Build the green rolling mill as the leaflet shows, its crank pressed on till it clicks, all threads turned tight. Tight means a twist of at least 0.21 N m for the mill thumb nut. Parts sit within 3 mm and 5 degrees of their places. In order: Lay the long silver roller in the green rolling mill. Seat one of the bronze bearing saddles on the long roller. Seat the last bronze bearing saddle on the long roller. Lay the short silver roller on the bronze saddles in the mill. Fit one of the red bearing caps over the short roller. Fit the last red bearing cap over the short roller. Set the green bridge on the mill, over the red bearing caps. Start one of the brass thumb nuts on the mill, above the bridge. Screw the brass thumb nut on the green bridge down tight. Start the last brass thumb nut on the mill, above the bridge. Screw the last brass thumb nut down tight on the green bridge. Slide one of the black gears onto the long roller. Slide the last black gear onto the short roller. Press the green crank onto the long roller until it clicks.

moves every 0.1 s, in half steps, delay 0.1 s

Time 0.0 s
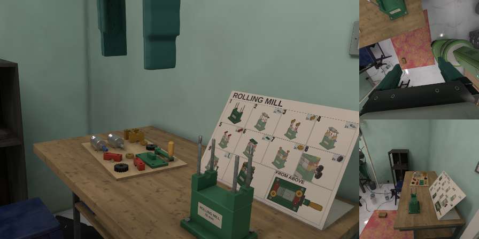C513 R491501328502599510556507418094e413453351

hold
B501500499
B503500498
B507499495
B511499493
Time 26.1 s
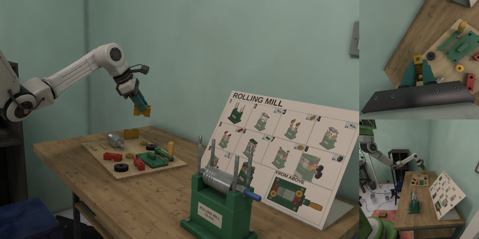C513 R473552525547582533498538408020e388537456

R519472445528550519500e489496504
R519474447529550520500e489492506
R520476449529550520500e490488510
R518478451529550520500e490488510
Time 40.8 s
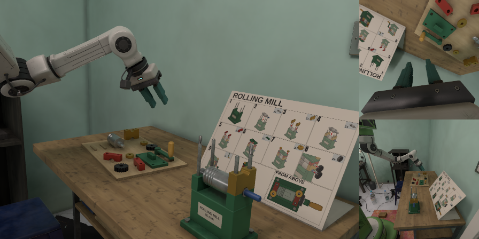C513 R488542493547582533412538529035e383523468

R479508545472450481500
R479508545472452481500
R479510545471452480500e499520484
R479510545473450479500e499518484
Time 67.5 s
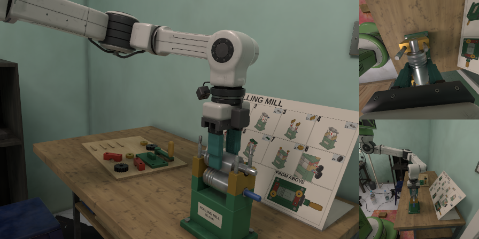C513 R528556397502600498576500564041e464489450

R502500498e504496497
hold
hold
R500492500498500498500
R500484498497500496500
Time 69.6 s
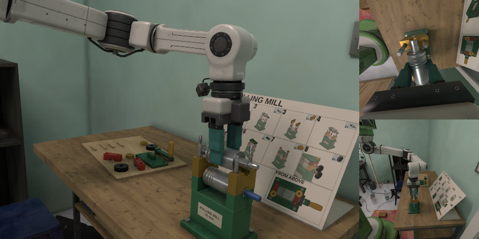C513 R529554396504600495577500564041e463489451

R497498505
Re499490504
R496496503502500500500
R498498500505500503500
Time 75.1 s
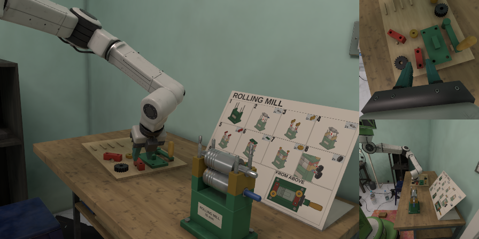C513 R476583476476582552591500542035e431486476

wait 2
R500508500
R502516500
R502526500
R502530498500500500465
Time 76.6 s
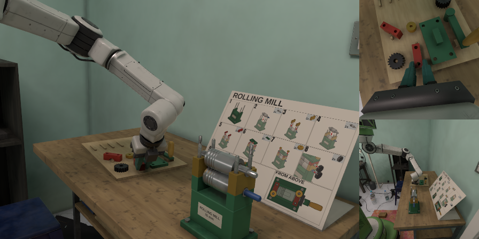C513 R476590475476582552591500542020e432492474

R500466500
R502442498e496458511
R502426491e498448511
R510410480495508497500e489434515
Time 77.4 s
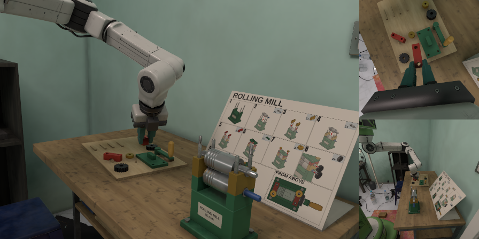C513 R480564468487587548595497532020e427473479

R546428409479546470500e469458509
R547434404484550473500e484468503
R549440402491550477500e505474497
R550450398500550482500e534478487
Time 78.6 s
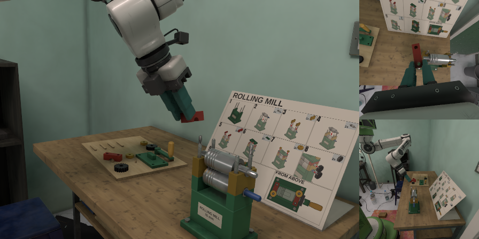C513 R509533406546584530576480438020e454453460

R541496395523522513500e588498383
R539504402516516509500e570508395
R535512413509510502500e553518413
R524518438e534520440
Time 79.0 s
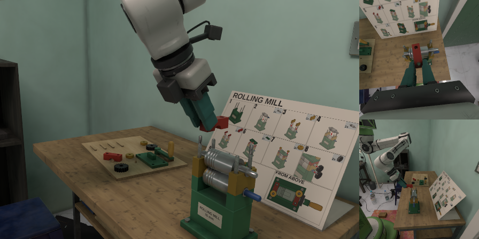C513 R518532384543582537566499425020e473453437

R515518462500502500500
R506512482
hold
R500498500
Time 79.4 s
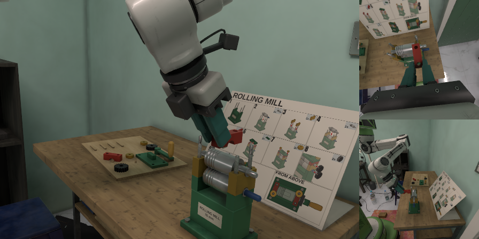C513 R521535375544582537564500423020e478456428

hold
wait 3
R507498505
R515500511
R523500520
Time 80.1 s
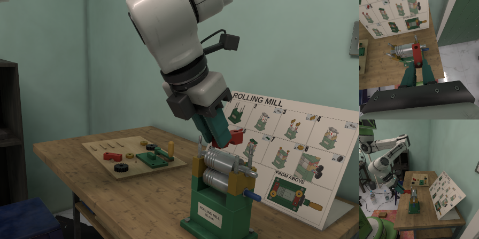C513 R522535375544582537564500423020e478457428

R530502526
R532504528
R532506526
R525504521
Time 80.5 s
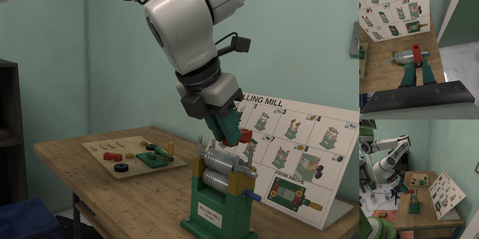C513 R528536380544582537564500423020e477458431

R518504517
R508506507
R502510502
R500514500e502502498
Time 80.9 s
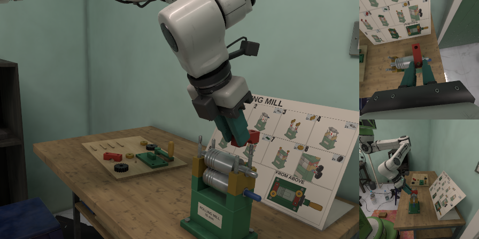C513 R532537383544582537564500423020e476459433

R500518500
R500518498
R500522498
R500524500
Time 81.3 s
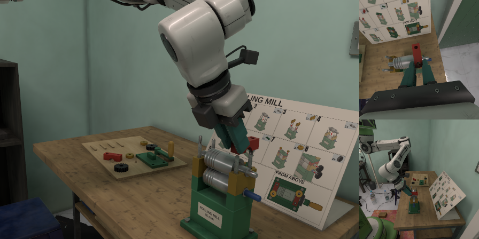C513 R532542383544582537564500423020e477461432

R500526500
R502528498
R502528498
R502524498500502498500
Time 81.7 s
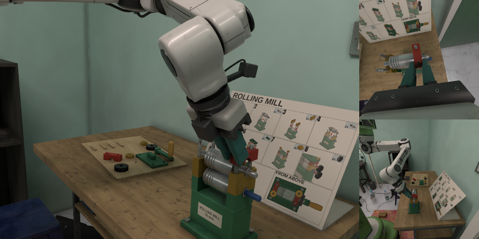C513 R532548383544582537564500424020e478466431

R500518498
hold
hold
hold
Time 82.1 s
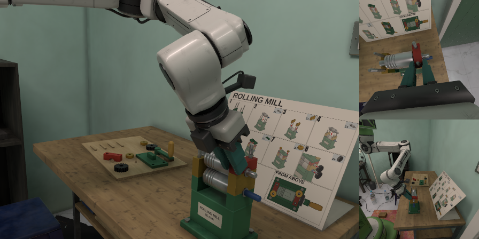C513 R532551383544582537564500423020e478467431

R502500500500500500510
R502500500500500500507
hold
hold
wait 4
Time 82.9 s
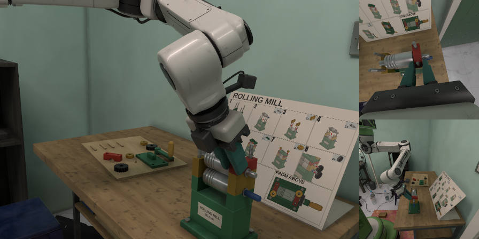C513 R532551383544582537564500423026e478467431

hold
hold
R500484500e500482498
R500466500
R498448500
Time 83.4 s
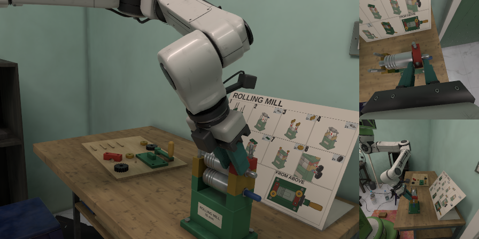C513 R532549383545582537564500423027e478464431

R495440507
R481438526
R464446551500498500500
R445462577498494500500e448458574
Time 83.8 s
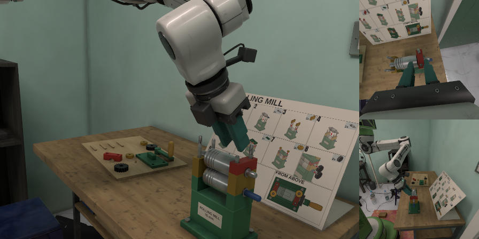C513 R531538385545582537564500423027e475458434

R432476596498490500500e436460583
R426488604496488501500e424470587
R424500604496486499540e418480587
R426506604496486499540e413486582
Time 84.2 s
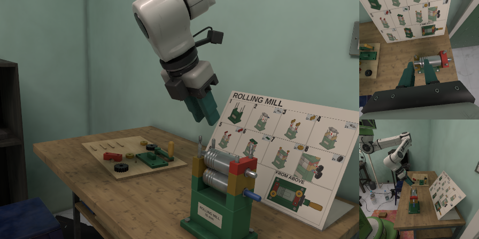C513 R515532406542582538569498428027e458450456

R426512604496484501540e411492574
R426518604496482501540e406494569
R426520604496480501540e403494561
R426524604498480502540e405498553
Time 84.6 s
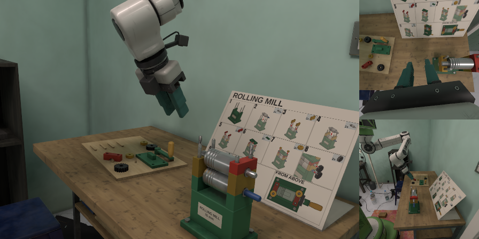C513 R499535428538584540577495437040e438448470

R426526604500480502533e404502547
R425532602500480502500e404504541
R425534602500478502500e409506532
R427538599500478502500e410508527
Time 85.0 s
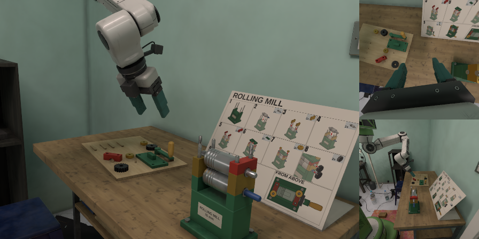C513 R486541448532584544585496447071e422449477

R429542599502480502500e415512522
R429546599504480501500e422516516
R430550596504482501500e427520513
R432556594505482503500e435526512
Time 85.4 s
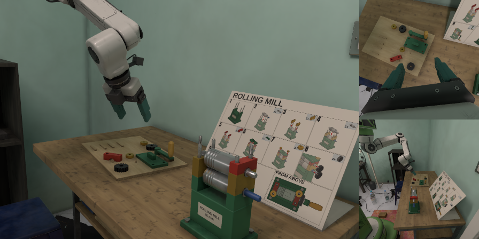C513 R468551471523584550592497462077e400452483

R435564589505484503500e445534510
R440574582504486501500e455544508
R444582575504488501500
R459584556
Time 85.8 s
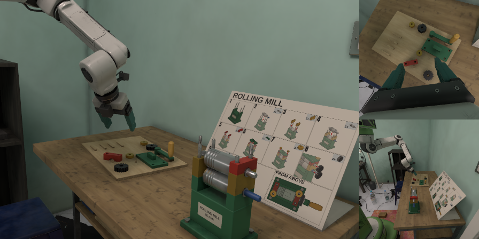C513 R455565490516582554596499472077e390462484

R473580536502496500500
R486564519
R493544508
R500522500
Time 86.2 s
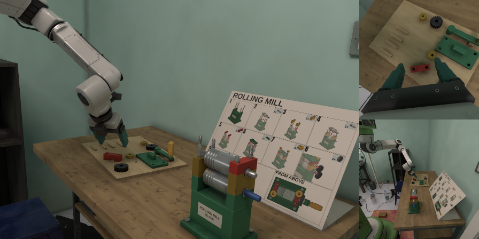C513 R450580497514582556597500475077e388471485

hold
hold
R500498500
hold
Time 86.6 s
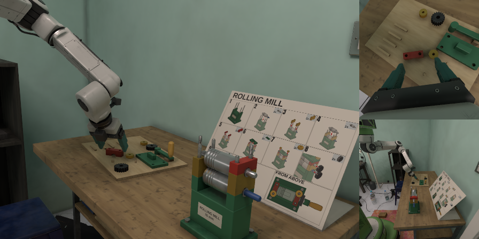C513 R450583497514582556597500475077e388474484

hold
R500492508500500500493
R498486521500502500500
R498488539500504500500
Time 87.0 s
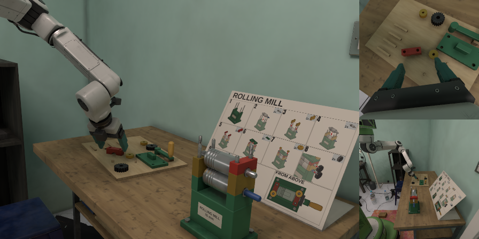C513 R450582498515582556597500475077e388472485

R497496552500506500500e469500498
R495506546e473512498
R496512529500502500500e484514499
R501508514
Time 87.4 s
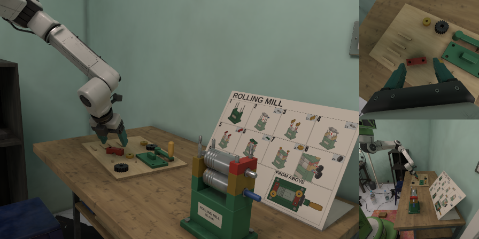C513 R449582507516582555596500472070e384473484

hold
hold
hold
hold
R499494506500502500507
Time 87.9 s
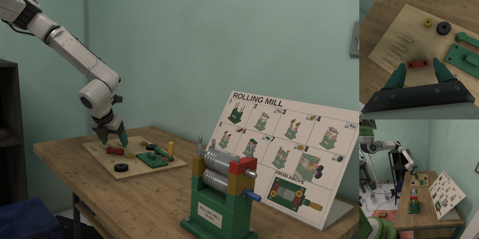C513 R449583508516582555596500472070e383473484

R499492515
R498496519500504500500
R499504516500504500500
R498506511
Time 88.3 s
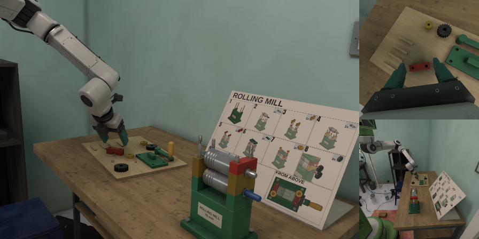C513 R449582512517582555595500470078e383472484

hold
hold
R500498500
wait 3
R500508500
R500518502
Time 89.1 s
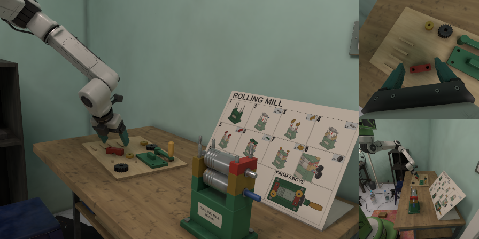C513 R449583512518582555595500469077e383472484

R500528500
R502532500500500500460e495538497
R502530498500500500460e493534497
R500520500500500500460e495526497
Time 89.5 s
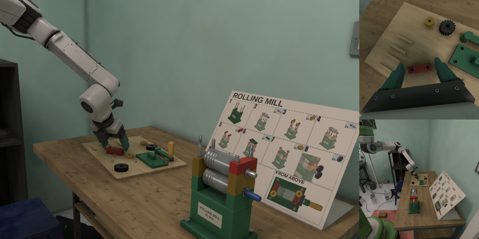C513 R449588512518582555595500469077e383478484

R500510500500500500460e498512498
R498502500500500500460e502502500
R500502500500500500490
R500502500500500500490
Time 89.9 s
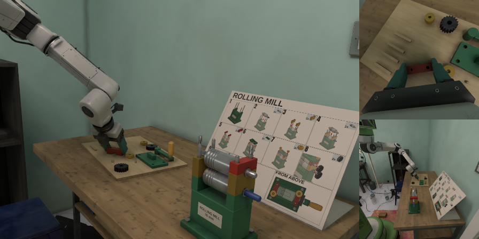C513 R449591512518582555595500469061e383481484

R500502500500500500490
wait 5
R500486500
R500468500
R502442498
R508422488
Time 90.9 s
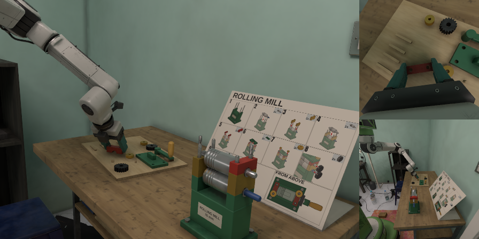C513 R449586512518582554595500469061e382476484

R519406474497496496500
R530402459494492491500
R541408444489490486500e499444496
R551418432486490481500e499458496
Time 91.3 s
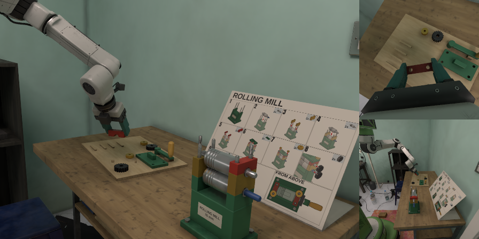C513 R452570507519582553596497472061e380465484

R557428423482488475500e495478497
R560436418482486471500e498492498
R562442415480484474500
R565448413479482478500
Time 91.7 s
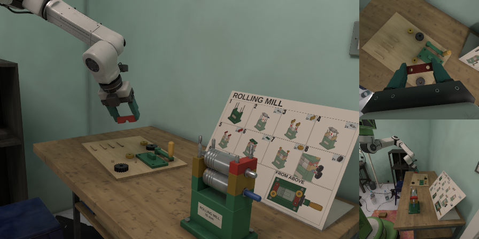C513 R465552489530584545595475484061e381459483

R565454411481476486500
R563458411484474493500e585508505
R563462409486472501500e605500502
R561466410487470505500e621502493
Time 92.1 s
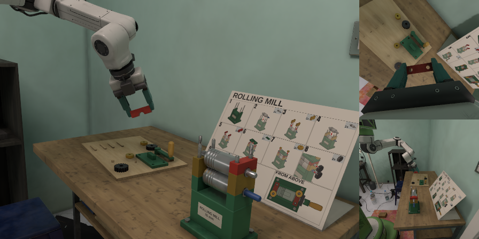C513 R479543471530587539594466504061e396461484

R563470409489470506500e626504486
R562472407491470508500e632506474
R560474408495468513500e641502460
R558478408498466521500e648502444
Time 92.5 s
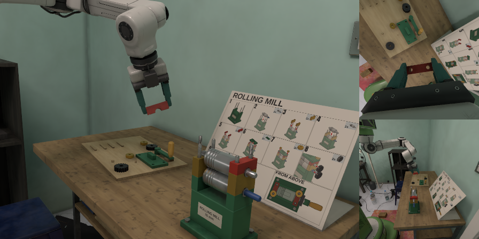C513 R490537454519591537592471525061e417462481

R558478408504466528500e654502425
R558482408509468531500e654500404
R558486406511470532500e642482388
R558486406513472532500e632466368
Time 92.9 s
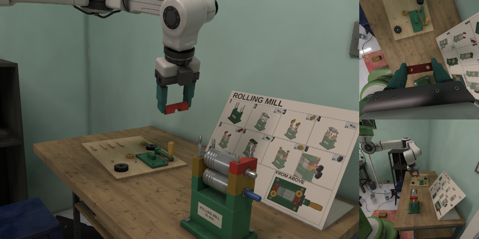C513 R503533434492591540587487547061e448462466

R560490406512476526500e613464360
R560496408510480518500e595480359
R560504414506488511500e571504379
R554512425503494504500e551522403
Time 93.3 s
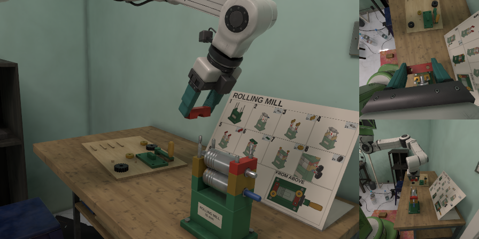C513 R515532415466583544578499562061e473457438

R538518447502498500500
R524518466
R511512485
hold
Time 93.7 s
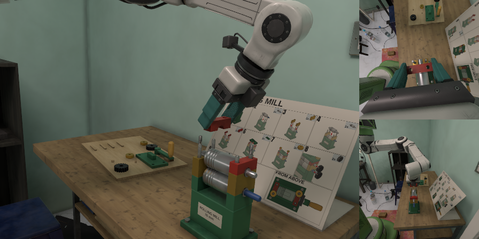C513 R523535403463582544577500564061e481461422

hold
hold
hold
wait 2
R495500505
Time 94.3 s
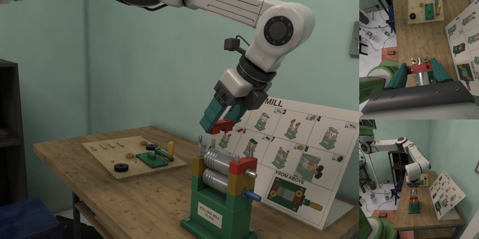C513 R524535402464582544577499564061e481462422

R488500513
R482502522
R479506527
R483508524
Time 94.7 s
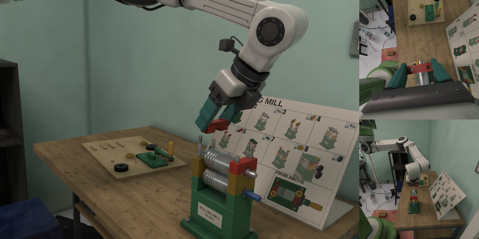C513 R521536406464582544577499564061e479461427

R487508515
R493508506500500502500
R496510503
R500514500
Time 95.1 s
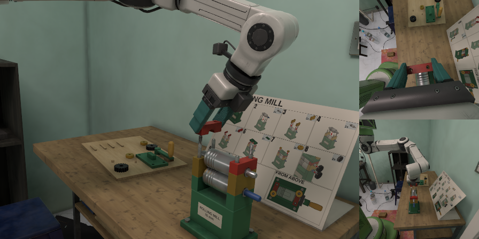C513 R519538408463582544577500564061e478462429

R500518500
R500520500
R500522500e503510495
R500524500e501506496
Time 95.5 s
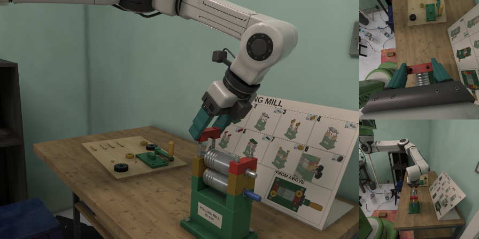C513 R519543409463582544577500564061e479465429

R500526500
R498528502
R500528500
R500524500
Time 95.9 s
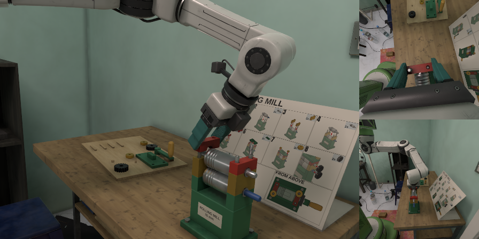C513 R519549409463582544577500564061e479468428

R500518500
hold
R500502500
hold
hold
R500498500
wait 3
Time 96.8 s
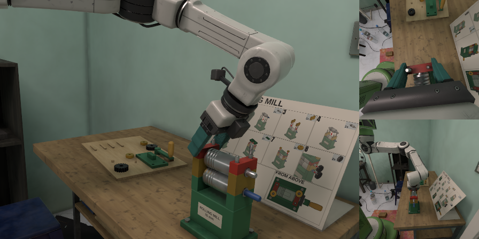C513 R519551409463582544577500564061e479470428

R500500500500500500510
R500500500500500500508
R500502500
hold
hold
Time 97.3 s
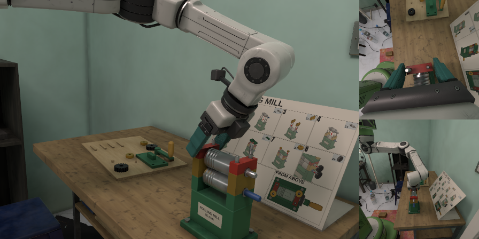C513 R519551409463582544577500564071e479470428

hold
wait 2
R500484500
R500466500
R500448500
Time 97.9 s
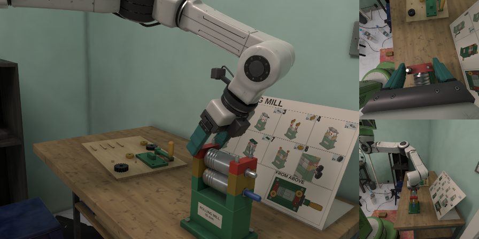C513 R519548409463582544577500564069e479468428

R498440502
R495436507e490454512
R492440518
R481454545497506496500
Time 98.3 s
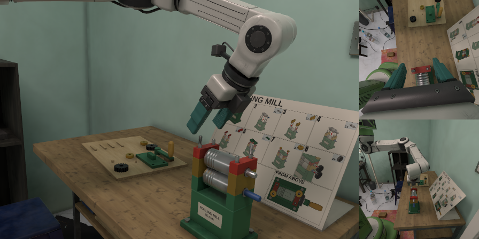C513 R518536410464582544577500564069e477460431

R471470574491516494500
R463488596485530485500e422452606
R465500604481542477486e400450615
R466510599482550473500e387462612
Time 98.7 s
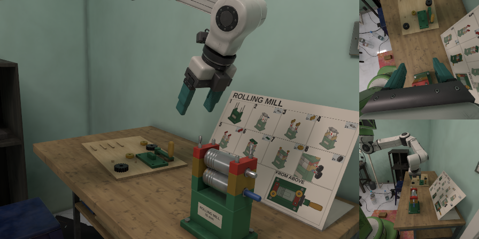C513 R512532426477588542586498551069e467453446

R470516590486552472500e380476601
R471518584490554473500e379486587
R471520584495556477500e379492575
R471524586500558482500e384496561
